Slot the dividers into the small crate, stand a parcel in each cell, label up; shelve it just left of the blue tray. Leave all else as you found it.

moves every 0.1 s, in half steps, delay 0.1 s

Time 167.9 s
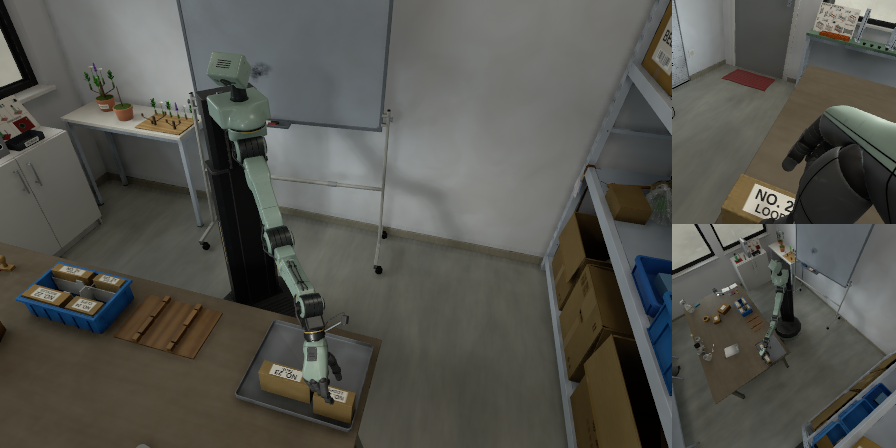C538 R506798426540591488472500404039t519516649i520596650m508552589r487548580e455751543

R497534501
R499530502
R499524502
R500514500
R500504500
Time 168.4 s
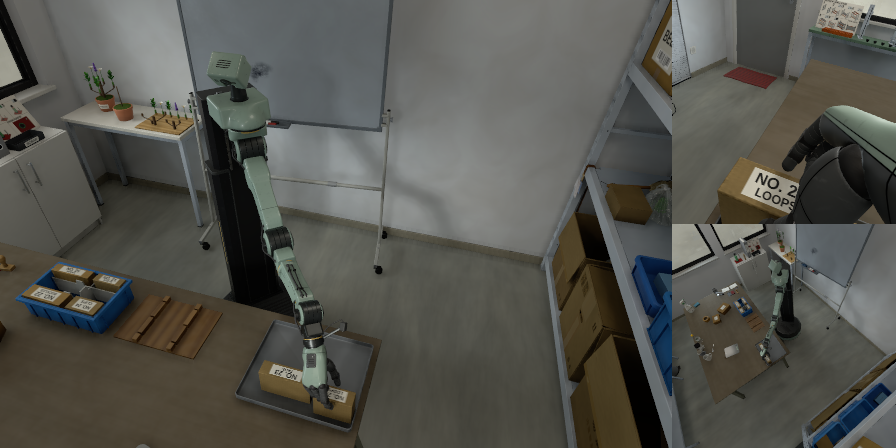C538 R505805426540591488472500404039t519516649i520596650m508552589r487548580e454752543

hold
Rt500502500i500498500
Rt500505500i500495500
hold
Rt500504500i500495500
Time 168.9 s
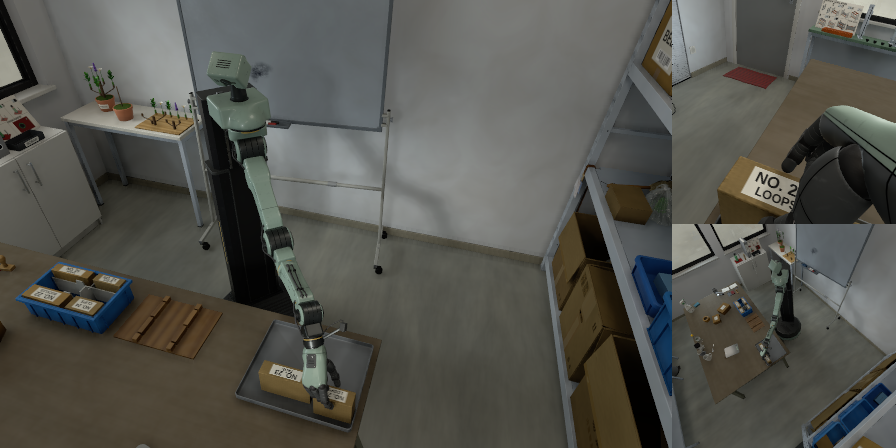C538 R505805426540591488472500404034t520519649i520593650m508552589r487548580e454751543

Rt500504500i500495500
Ri500495500
Rt500499500i500495500
Rt500503500i500497500
Rt501510499i501492499m500500497r500501497
Rt501516497i501487497m500500496r500500496
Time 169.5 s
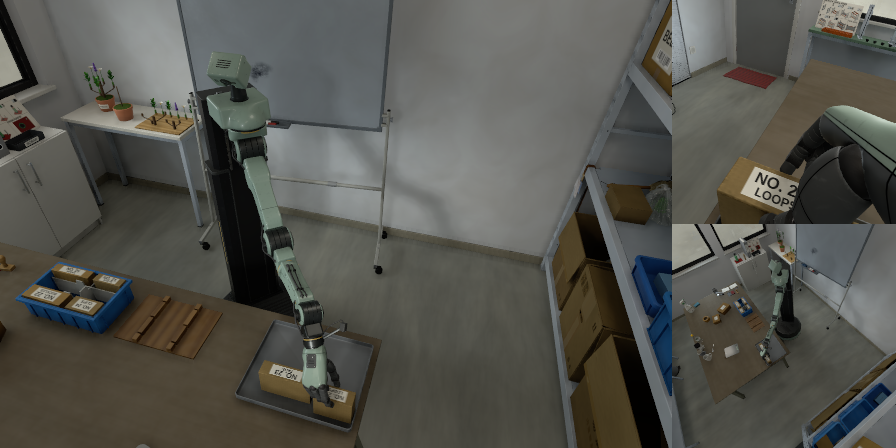C538 R505805426540591488472500404029t519522649i520588650m508552589r487548579e454751543

Rt501515497i502486497m500500496
Rt501516497i502484497m500500496r500500497
Rm500500496r500500497
Rm500500496r500500497
Rm500500496r500501497
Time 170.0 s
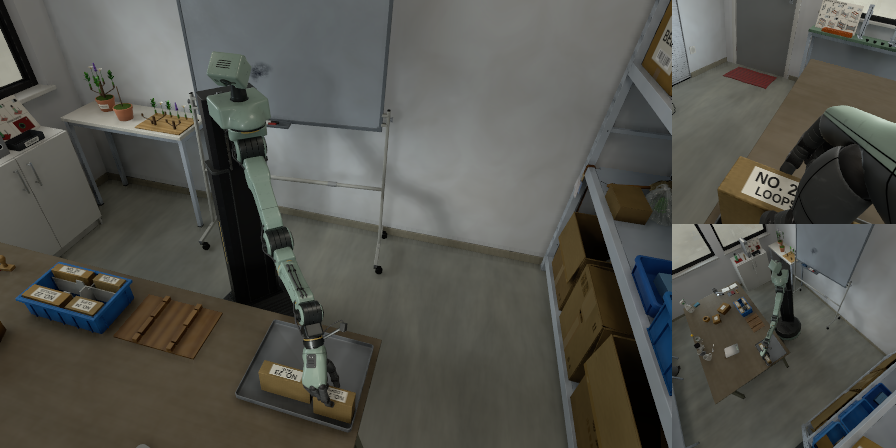C538 R505805426540591488472500404027t520524648i520587650m508552582r487548574e454752543

Rm500500496r500501497
hold
Rm500501498r500501497
hold
R500496500
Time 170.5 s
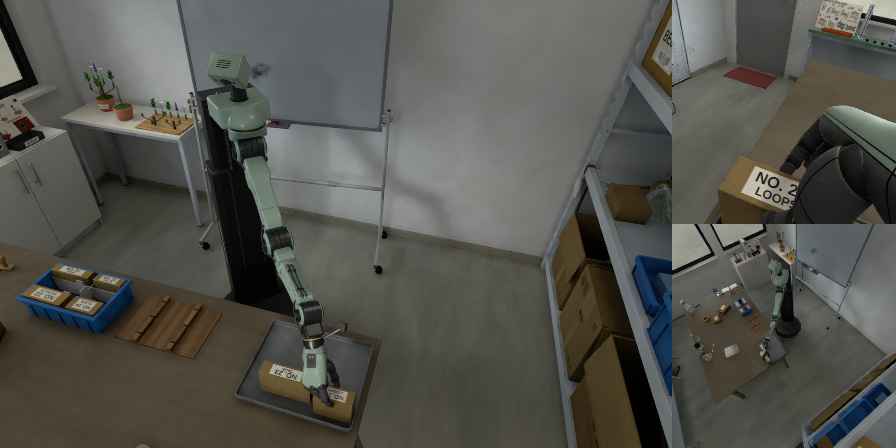C538 R505805426540591488472500404027t519524648i520587650m508553577r487550569e454752543

R500478500m500501499r500502499
R502454501
R501432503
R499418502
R499410502501500498500
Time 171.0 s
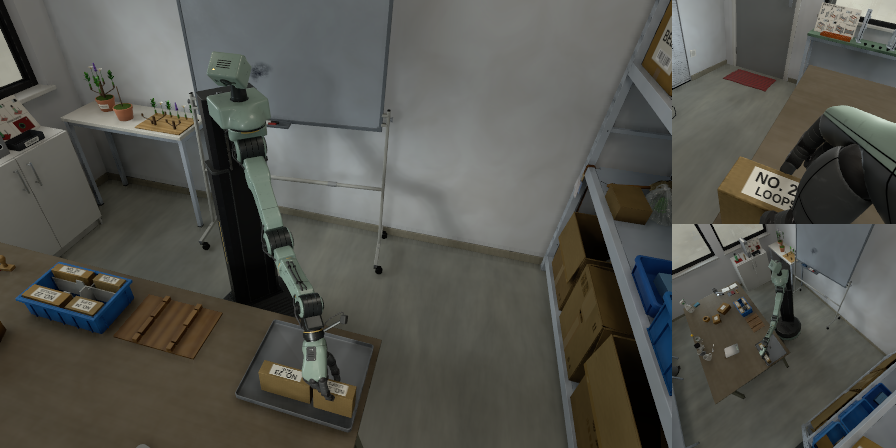C538 R505794427540591488472500404028t519524648i520587650m508554576r487552567e454752543

R496412502
R474428512
R448444524
R424468536
R410486541
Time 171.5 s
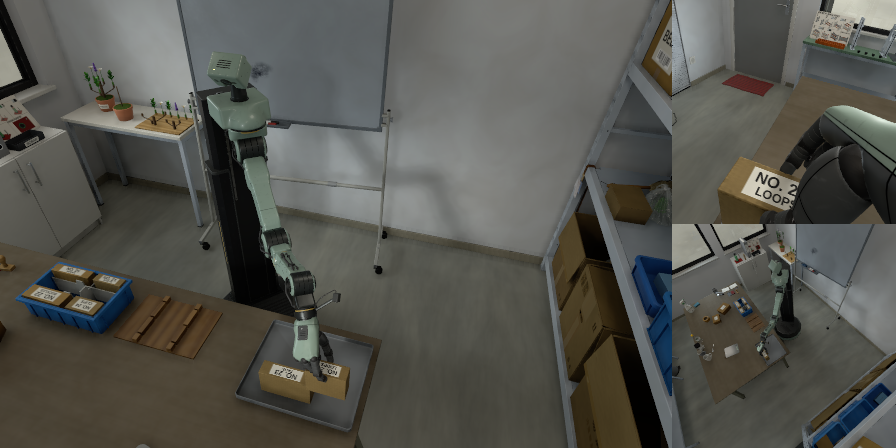C538 R498775430541590488472500404028t519524648i520587650m508554576r487552567e452753543

R404498542
R403500544
R402500546
R402498546
R401498543
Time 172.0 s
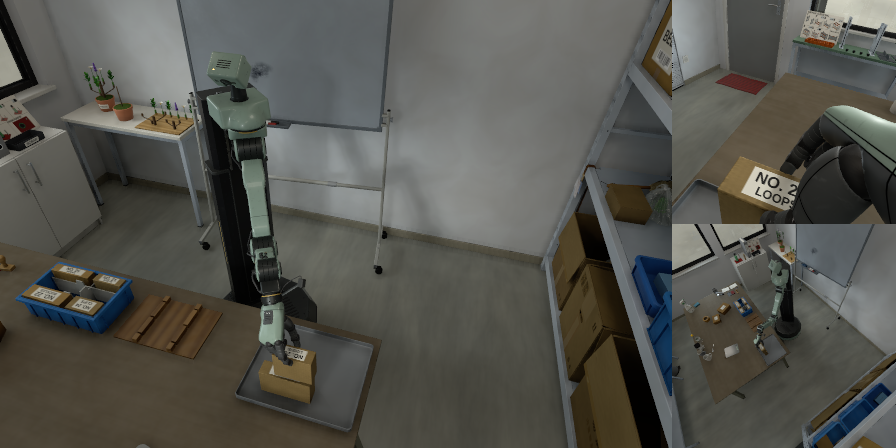C538 R471774442541590487472499404028t519524648i520587650m508554576r487552567e438768551

R401498543
R403498544
R403498544
R402498546
R402498546
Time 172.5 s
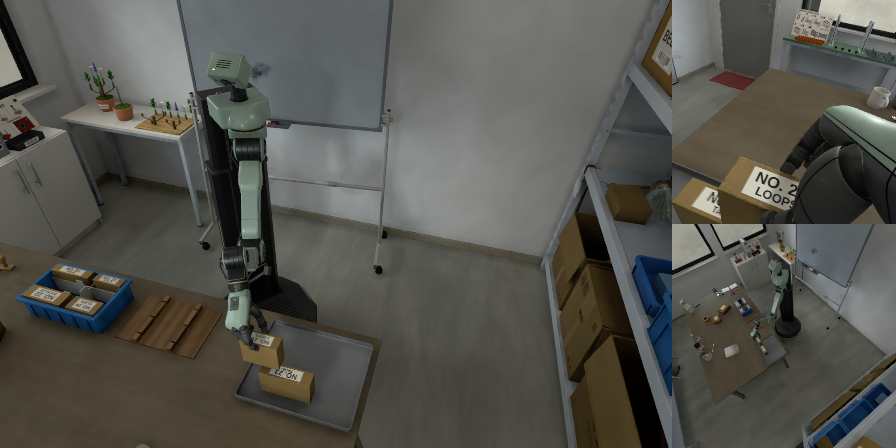C538 R445773454541590488472500404028t519524648i520587650m508554576r487552567e425776558

R402498546
R402498546
R402500546
R402500546
R402498546
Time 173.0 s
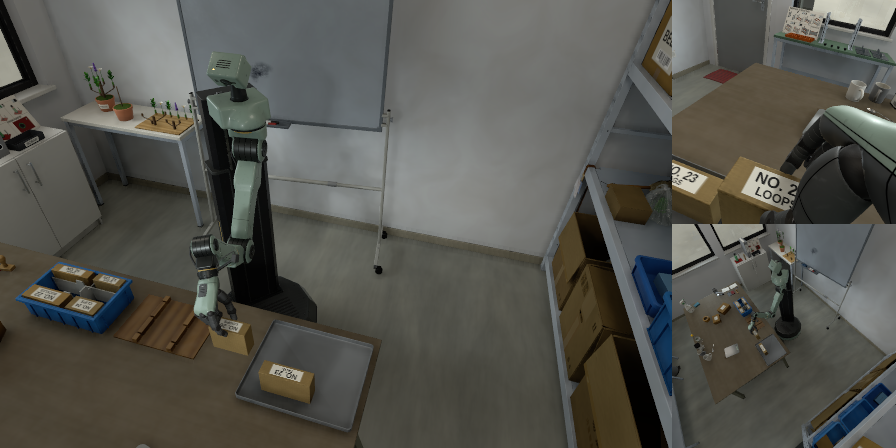C538 R418772467541590488472500404028t519524648i520587650m508554576r487552567e412781565

R402498546
R403498544
R405498545
R405500548
R405500548
